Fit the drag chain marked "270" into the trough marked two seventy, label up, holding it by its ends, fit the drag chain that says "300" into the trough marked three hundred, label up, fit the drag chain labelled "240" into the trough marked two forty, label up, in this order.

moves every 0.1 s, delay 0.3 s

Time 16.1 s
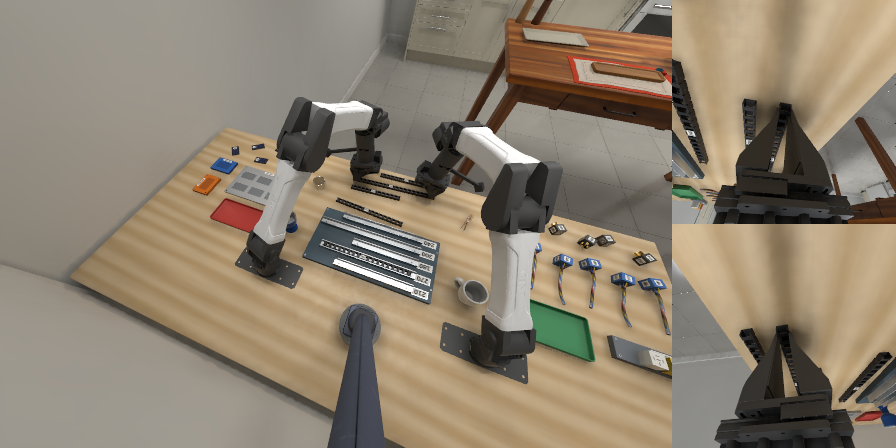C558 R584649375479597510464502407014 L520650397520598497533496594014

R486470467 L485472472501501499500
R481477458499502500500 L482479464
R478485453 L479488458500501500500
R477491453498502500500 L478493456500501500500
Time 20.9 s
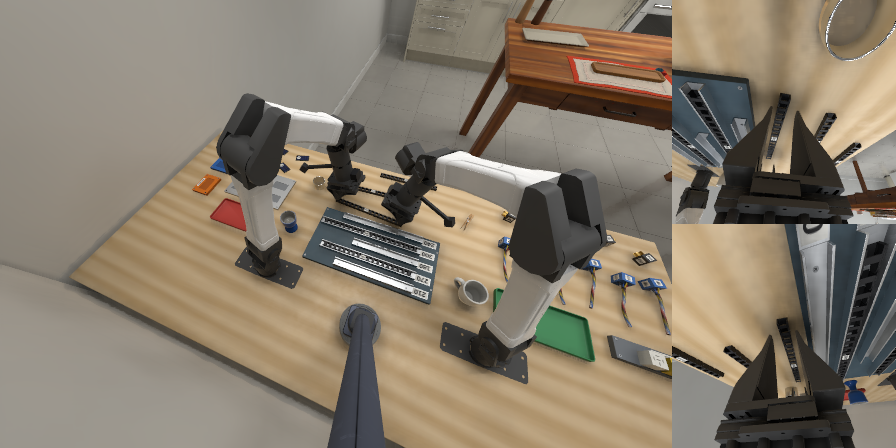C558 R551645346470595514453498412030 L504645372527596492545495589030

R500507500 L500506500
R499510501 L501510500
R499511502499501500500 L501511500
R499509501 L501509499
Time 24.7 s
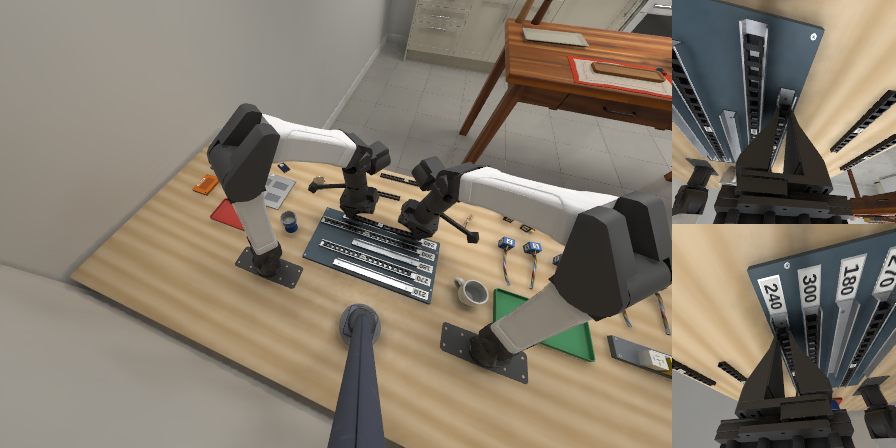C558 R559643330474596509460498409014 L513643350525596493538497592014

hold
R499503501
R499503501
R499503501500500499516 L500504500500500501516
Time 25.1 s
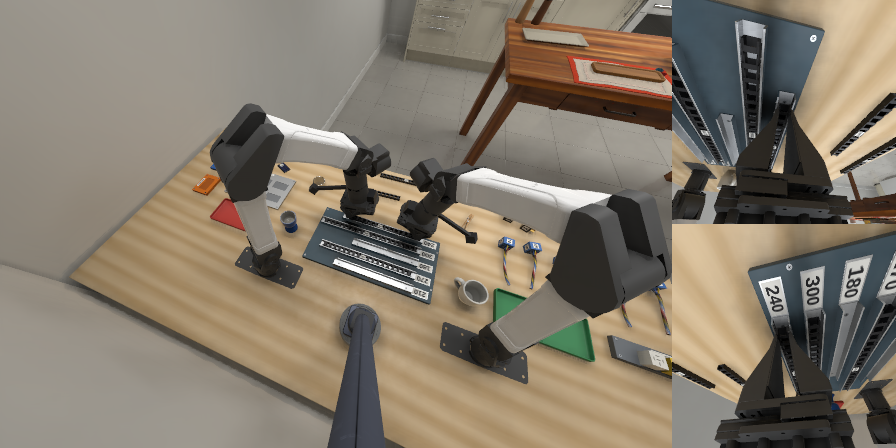C558 R559644330475596509459498409014 L513644350525597494538496592014

hold
hold
hold
R499500501 L497503495
R499493501 L497496495
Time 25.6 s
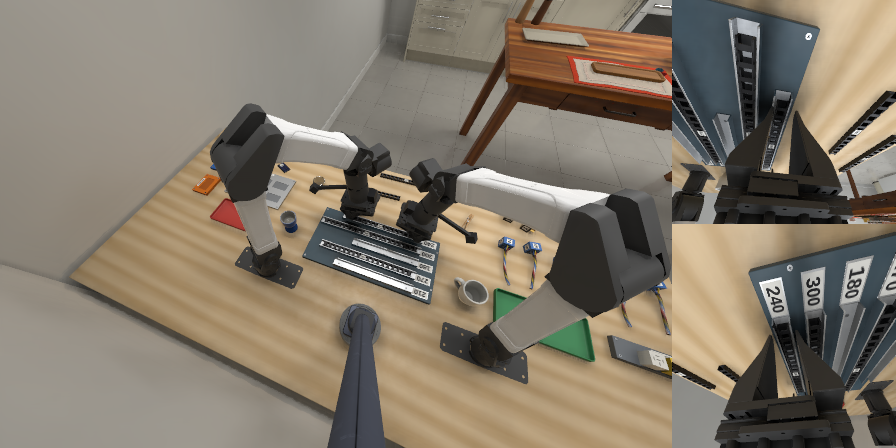C558 R559645330475596509459498409030 L513644351525597495538494592030

R500483501 L496487496
R504472500 L494475500
R509465497501499500540 L489466503500500499540
R519464495501499500540 L482462507500500499540
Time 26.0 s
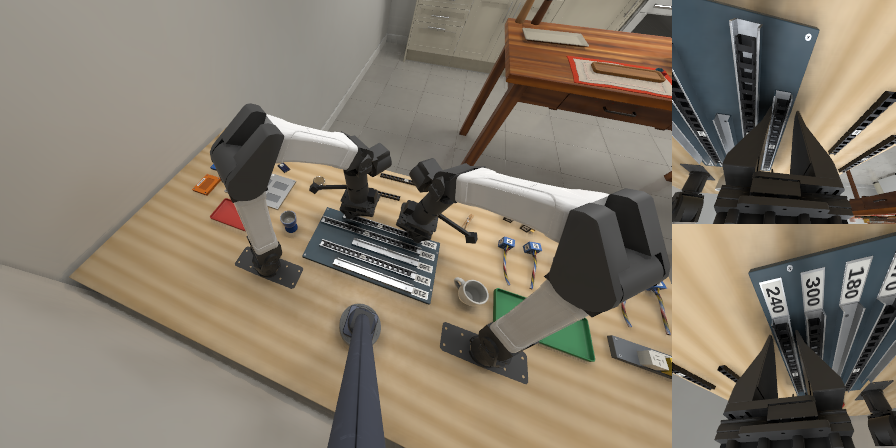C558 R560644330475597509459498409030 L513643351524597495538495592030

R528466493501500501538 L476463511500500499534
R529472492 L476471514
R525477492 L477477515
R519482495 L483483512
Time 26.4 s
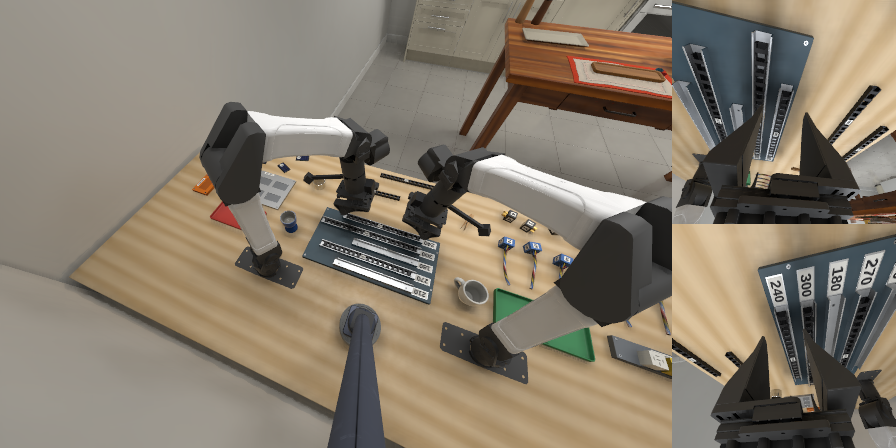C558 R563632329476597509460498408060 L508632352523597494538497592064

R515487497 L488486508
R509492498 L494491504
hold
hold
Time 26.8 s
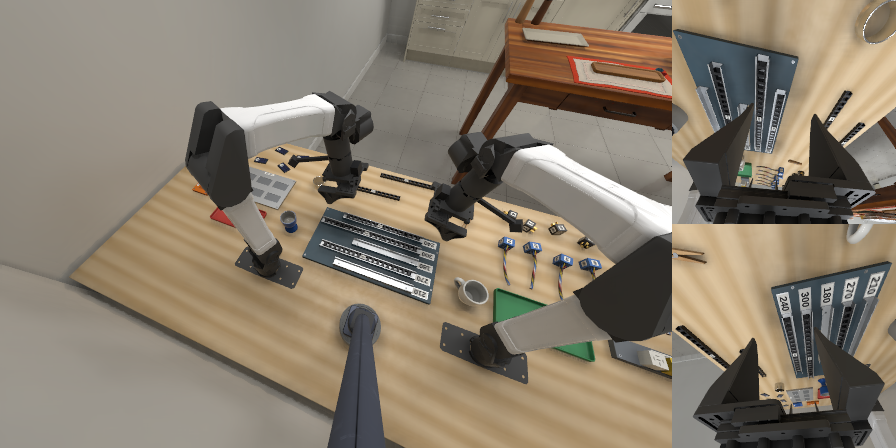C558 R574623326475596509460498408075 L499623357523597493538497592075

R500498501
hold
hold
hold
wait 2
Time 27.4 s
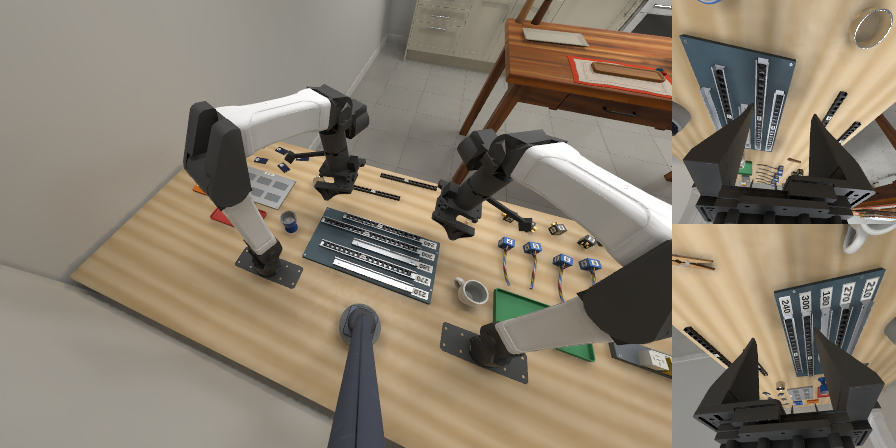C558 R576622326475596509460498409075 L498621358523597493538497592075

hold
hold
hold
hold
R500498500500500500500
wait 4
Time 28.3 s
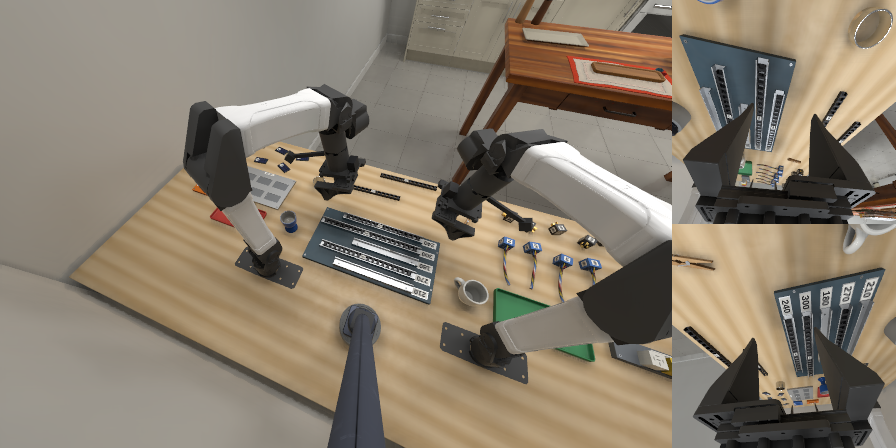C558 R576622326475596509460498408075 L498621358523597493538497592075

done
